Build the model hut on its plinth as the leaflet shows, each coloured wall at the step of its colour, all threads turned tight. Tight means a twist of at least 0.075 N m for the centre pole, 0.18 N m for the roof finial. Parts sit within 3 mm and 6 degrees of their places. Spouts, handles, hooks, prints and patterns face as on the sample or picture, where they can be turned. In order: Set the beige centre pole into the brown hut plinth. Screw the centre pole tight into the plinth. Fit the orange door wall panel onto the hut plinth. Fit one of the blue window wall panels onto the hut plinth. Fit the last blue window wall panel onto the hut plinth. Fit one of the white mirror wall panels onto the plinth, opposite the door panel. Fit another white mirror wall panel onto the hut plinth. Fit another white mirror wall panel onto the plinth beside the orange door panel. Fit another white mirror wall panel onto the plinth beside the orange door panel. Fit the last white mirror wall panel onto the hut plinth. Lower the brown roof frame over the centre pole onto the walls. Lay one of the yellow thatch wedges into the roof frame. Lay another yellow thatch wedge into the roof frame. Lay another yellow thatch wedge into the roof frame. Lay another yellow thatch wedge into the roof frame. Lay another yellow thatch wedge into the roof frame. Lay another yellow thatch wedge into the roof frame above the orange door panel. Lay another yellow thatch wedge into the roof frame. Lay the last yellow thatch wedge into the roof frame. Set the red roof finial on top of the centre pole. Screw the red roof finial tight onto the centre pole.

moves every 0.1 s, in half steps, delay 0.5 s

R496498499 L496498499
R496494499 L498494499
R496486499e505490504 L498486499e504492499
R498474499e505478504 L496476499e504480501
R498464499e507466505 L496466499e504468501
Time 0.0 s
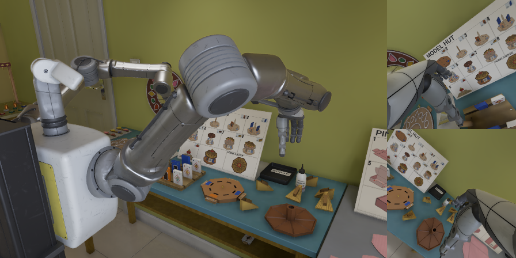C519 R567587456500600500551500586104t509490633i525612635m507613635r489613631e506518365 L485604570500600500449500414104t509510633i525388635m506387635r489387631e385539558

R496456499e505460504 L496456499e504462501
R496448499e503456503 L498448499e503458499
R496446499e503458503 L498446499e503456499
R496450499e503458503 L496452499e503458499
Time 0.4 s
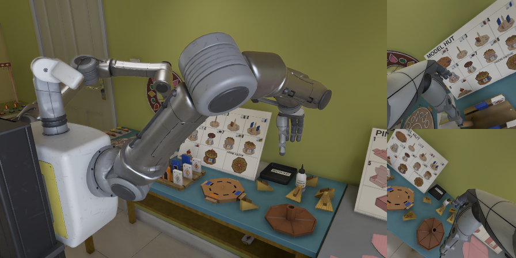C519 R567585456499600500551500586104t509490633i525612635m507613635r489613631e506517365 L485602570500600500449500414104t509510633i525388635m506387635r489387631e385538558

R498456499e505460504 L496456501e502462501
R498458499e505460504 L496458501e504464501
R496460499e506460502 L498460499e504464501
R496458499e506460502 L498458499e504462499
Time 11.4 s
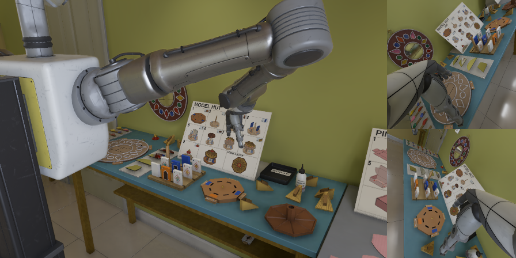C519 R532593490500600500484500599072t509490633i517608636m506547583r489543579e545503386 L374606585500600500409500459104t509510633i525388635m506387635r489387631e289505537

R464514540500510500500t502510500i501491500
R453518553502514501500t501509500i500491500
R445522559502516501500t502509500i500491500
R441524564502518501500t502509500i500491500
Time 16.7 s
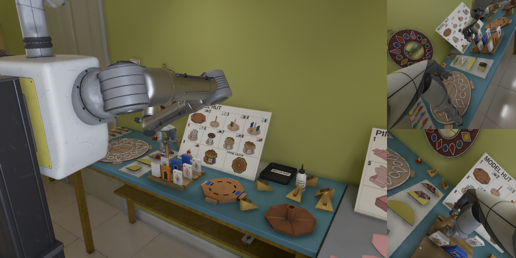C519 R465633566502600501551498586018t515527634i517575635m507547580r489543571e516548491 L373606585501600500409500459104t509510633i525388635m506387635r489387631e289505537

Rt501504500i500495500
Rt501505500i500495500
Rt500504499i500496499
Rt501508497i501492497m500500497r500500497
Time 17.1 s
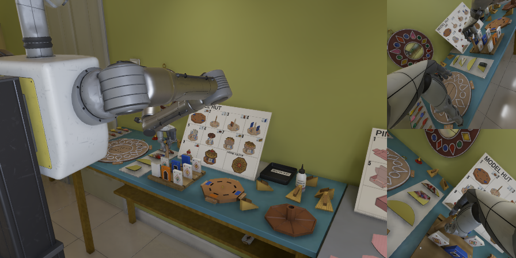C519 R465633566502600501551498586009t516534634i517570636m507547580r489543571e516548491 L373606585501600500409500459104t509510633i525388635m506387635r489387631e289505537

Rt501511496i502489496
Rt501511496m500500496r500500497
Rt501512496i502489496m500500497r500500497
Rt501512497m500500497r500500497
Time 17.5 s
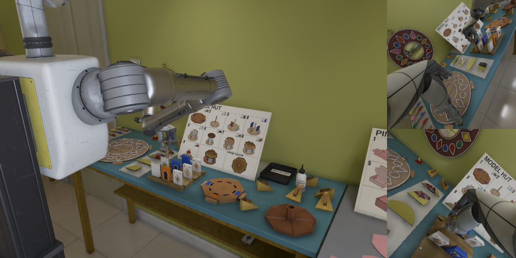C519 R465633566502600501551498586004t516537635i517566636m507547580r489543571e516548491 L373606585501600500409501459104t509510633i525388635m506387635r489387631e289505537

Rt501512497m500500497r500500497
R501484498t501512497i501489497m500500497r500501497
R501466498t501512496m500500497r500501497
R501444496t501512496m500500497r500501497
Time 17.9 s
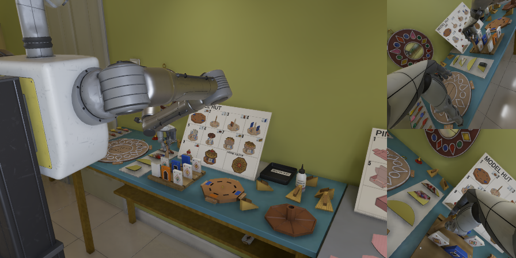C519 R465633566502600501551498586003t516538634i517565635m507547577r489543568e516548491 L373606585501600500409500459104t509510633i525388635m506387635r489387631e289505537

R500430494t501512496m500500497e508452501
R501428479500484500500t501511496m500500497r500501498e527442484
R500432460500460500500t501511496m500501497e547442464
R501456439500442500500t500511496r500502499e559456447
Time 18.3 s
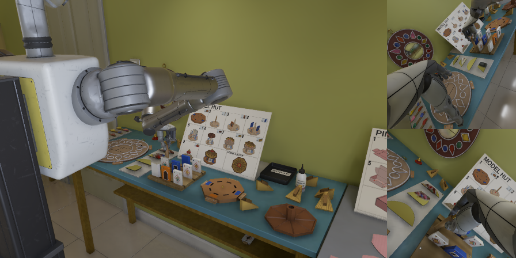C519 R465631566502600501551498586003t516538634i517565635m507548573r489544564e516547491 L373606585501600500409500459104t509510633i525388635m506387635r489387631e289505537

R500482428498434499500t500511497e560472439
R502496424497428501500t500511497e559480432
R500502423499426502500t500511497i502488496e554476432
R500500423499426502500t500511496
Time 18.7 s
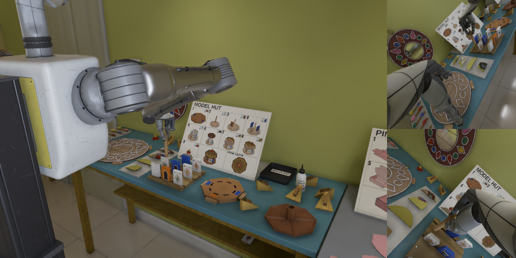C519 R465617564502600501543498590002t517538634i517566636m507548569r489545561e520538489 L373606585501600500409501459104t509510633i525388635m506387635r489387631e289505537

R500500423497426501500t500511496
R501500426497426501500t500512496
R504500431497428501500t500512497
R509500439497426501500t500512497
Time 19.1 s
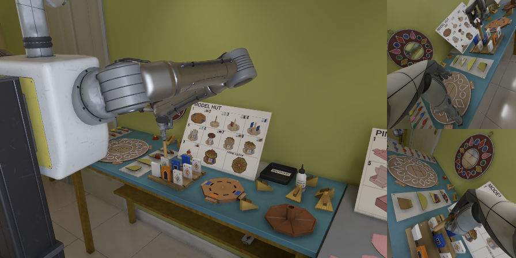C519 R465613549502600502495498600003t516538634i517565636m507549568r489547560e532530477 L374606585501600500409500459104t509510633i525388635m506387635r489387631e289505537

R515500448497426501500t500512497
R521500459497428501500t500512496
R527498467497428501500t500512496e423402561
R529498472497428501500t500512496
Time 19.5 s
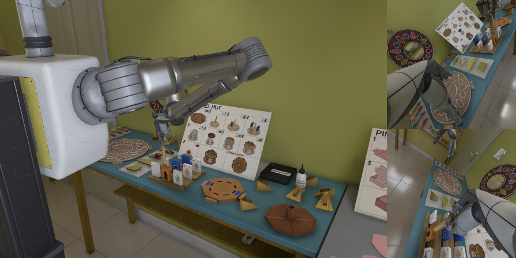C519 R465613534501600502444499583003t516538634i517565635m507549568r489547560e540522465 L373606585501600500409501459104t509510633i525388635m506387635r489387631e289505537

R532500471498426499500t500511496e435460555
R532500471498426499500t500511496e457488542
R532500469496426499500t500512496e478510530
R534500472497426497500t500512497e489522524
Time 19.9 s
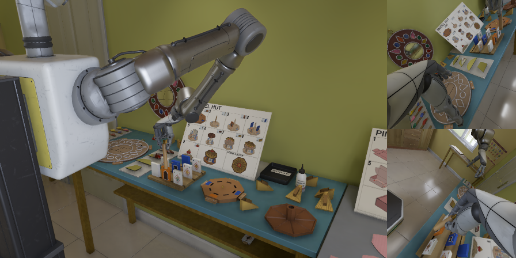C519 R467613525500600502412499548003t516538634i517565635m507549568r489547560e534503467 L374606585500600500409500459104t509510633i525388635m506387635r489387631e289505537

R534502472497426497500t500512497e498532518
R532502471497426497500t500512497e503538516
R531500473496426499500t500512496e506540513
R531500473498426499500t500512496e506542513
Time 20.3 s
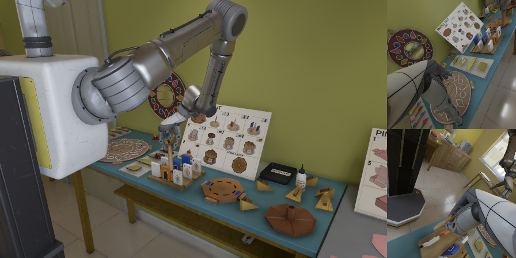C519 R474613519498600502401498490003t516538634i517565635m507549568r489547560e523494476 L373606585501600500409500459104t509510633i525388635m506387635r489387631e289505537

R531502473499428497500t500512496e507540509
R529502472499428497500t500512496e508540507
R531502473499426497500t500512496e504532508
R531500473499426497500t500511496e491512514
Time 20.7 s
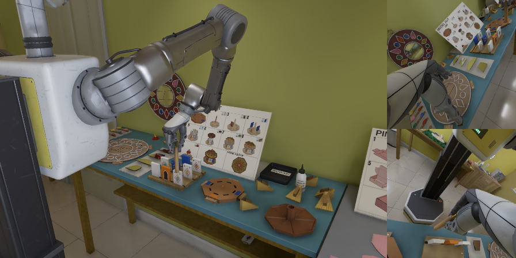C519 R479613514499600501416499446003t516538634i517565635m507549568r489547560e523499479 L374606585501600500409501459104t509510633i525388635m506387635r489387631e289505537

R529500472499426497500t500511497
R530500475499426497500t500512497
R535502481499426497500t500512497
R540508489499428497500t500512496
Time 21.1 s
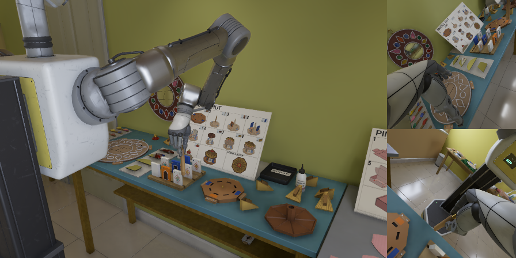C519 R486613508498600500462500407003t516538634i517565635m507549568r489547560e526506479 L374606585501600500409501459104t509510633i525388635m506387635r489387631e289505537

R546514497499428497500t500512496
R550518508501426498500t500512496e501508503
R554520515501426498500t500512496
R559524519501426498500t500512496
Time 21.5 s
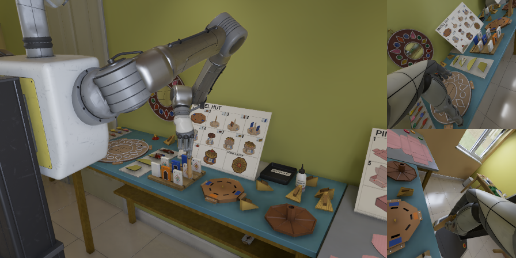C519 R492613503499600500516500401003t516537634i517565635m507549568r489547560e524505481 L373606585501600500409501459104t509510633i525388635m506387635r489387631e289505537

R559524519501426498500t500512496
R559522519501426498500t500512496e519508483
R558522521501426498500t500512496e528512474
R556524520503430499500t499512497e532514469
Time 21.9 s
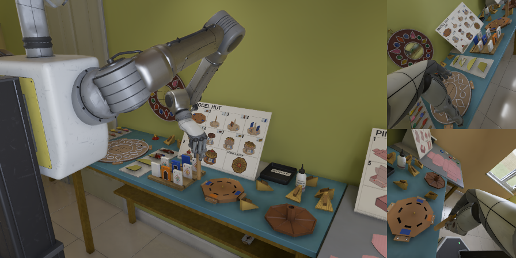C519 R502616504499600500564500423003t516538634i517565635m507549568r489547560e523504482 L373606585501600500409500459104t509510633i525388635m506387635r489387631e289505537

R553524517503436499500t499512497e537520462
R542522513503450499500t500512496e530520468
R529522508503466499500t500512496
R514514503501482498500t499512496
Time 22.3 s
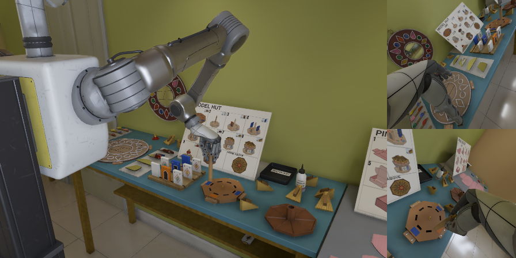C519 R514621509499600499595500468003t516538634i517565635m507549568r489547560e525504479 L373606585501600500409501459104t509510633i525388635m506387635r489387631e289505537

Rt499512496
R501500498t499512496
Rt499512496
Rt499512496
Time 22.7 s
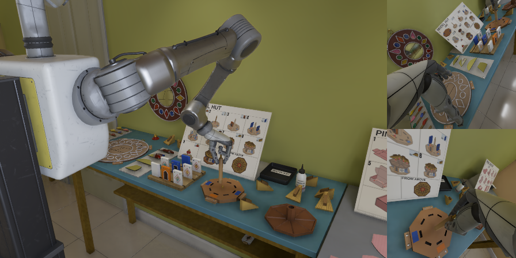C519 R524626513499600499600501509003t516538634i517565635m507549568r489547560e532507472 L374606585501600500409501459104t509510633i525388635m506387635r489387631e289505537

Rt499512496
Rt499512496
R501500498t499512496
Rt499512496
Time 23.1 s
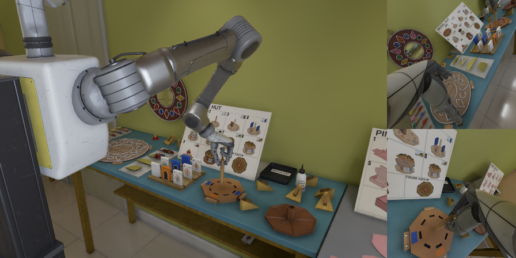C519 R525628513500600499599500514003t516538634i517565635m507549568r489547560e533508471 L373606585501600500409501459104t509510633i525388635m506387635r489387631e289505537

Rt499512496
Rt499512496
Rt499512496
R501498496t499512496
R500496494501500496500t499512496
R499498491t499512496
R500502494501500496500t499512496
R502508494t499512496
R501512496t499512496
R501512498t499512496
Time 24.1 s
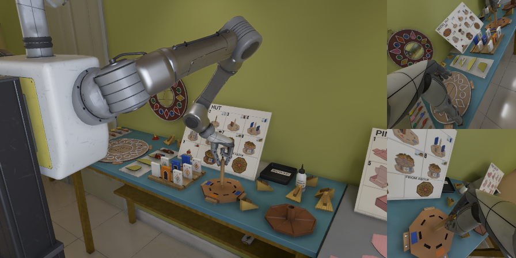C519 R525628513500600499599500514003t516538634i517565635m507549568r489547560e533508472 L374606585501600500409500459104t509510633i525388635m506387635r489387631e289505537

R499512497t499512496
R499510497t499512497
Rt499512497
Rt499512497
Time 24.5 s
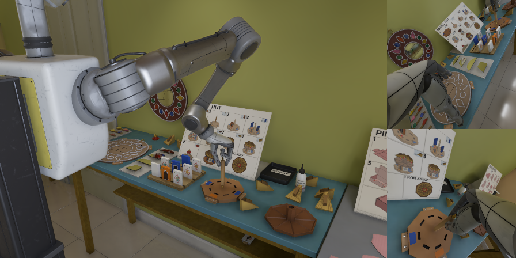C519 R525629512503600500599497514003t516538634i517565635m507549568r489547560e532509472 L373606585501600500409501459104t509510633i525388635m506387635r489387631e289505537

Rt499512496
Rt499511496
R501500496500508500500t499511496
R501500496500530500500t499511496
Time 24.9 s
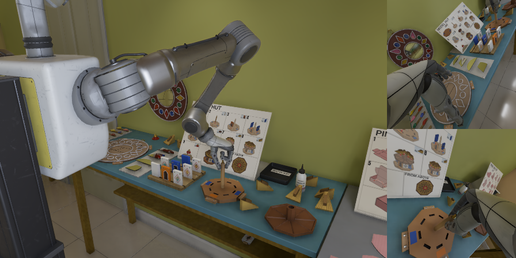C519 R525631512503600500599497514003t516538634i517565635m507549568r489547560e532511473 L374606585501600500409500459104t509510633i525388635m506387635r489387631e289505537

R501500498500556500500t499512496
R499500497500582500500t499512497
R499500497500600500500t499512497
R499500497499608502500t499512497e498548512
R501500498499610502500t499512496
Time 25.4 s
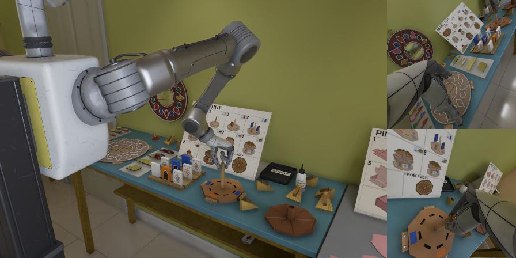C519 R525631512503600500599497513003t516538634i517565635m507549568r489547560e532511474 L373606585501600500409501459104t509510633i525388635m506387635r489387631e289505537

R501500498500610500500t499512496
R499500497500608500500t499512496
R499500496502608501500t498512496
R501502496502608501500t499512496
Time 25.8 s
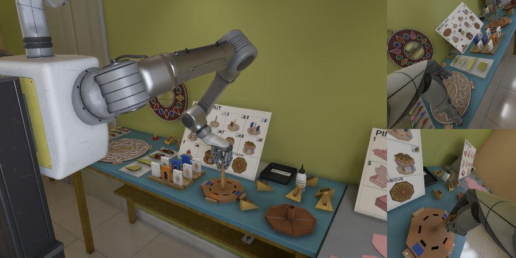C519 R525631512503600499590497457003t516537634i517565635m507549568r489547560e531518477 L373606585501600500409501459104t509510633i525388635m506387635r489387631e289505537

R501502496502610501500t499512497e526542465
R501500496502608501500t499512496i502490497
R501500496502608501500t499512496
R501502496502610501500t498513496
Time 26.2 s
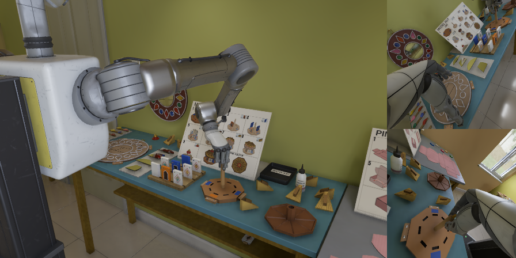C519 R525631513501600497539497408003t516537634i517565635m507549568r489547560e533529476 L374606585501600500409500459104t509510633i525388635m506387635r489387631e289505537

R501502496502610501500t499513496
R502502494504608501500t499513496e540504408
R502502494504610501500t499513496
R500502494502610501500t499513496
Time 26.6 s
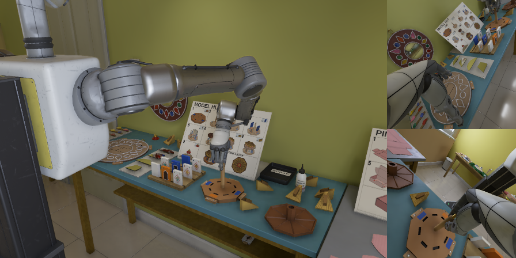C519 R525631513499600498451497413004t516537634i517564635m507549568r489547560e539537468 L374606585501600500409501459104t509510633i525388635m506387635r489387631e288505537

R500500494502610501500t499513496
R499500496504610499500t499513496
R499502496504608499500t499513496
R498500495503608499500t499512496
